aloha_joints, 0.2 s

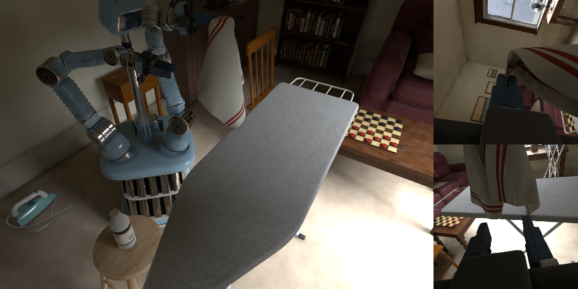R joints -43 -6 27 104 -20 21 15, 252 173 1062, 43 89 -17, 90 -44 0, 45. L joints 60 -37 55 70 -64 66 -40, 309 335 1259, 41 91 9, 4 8 -100, 2. Torso joints 244. Camera 1224 158 1521, -74 15 -65, 20 98 0
[1.044, -0.647, 0.955, 1.227, -1.120, 1.155, -0.704, 0.02, -0.747, -0.100, 0.479, 1.815, -0.344, 0.361, 0.270, 0.48, 0.244]

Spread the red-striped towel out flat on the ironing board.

[1.043, -0.648, 0.954, 1.228, -1.121, 1.153, -0.701, 0.00, -0.747, -0.099, 0.480, 1.815, -0.345, 0.362, 0.269, 0.48, 0.244]
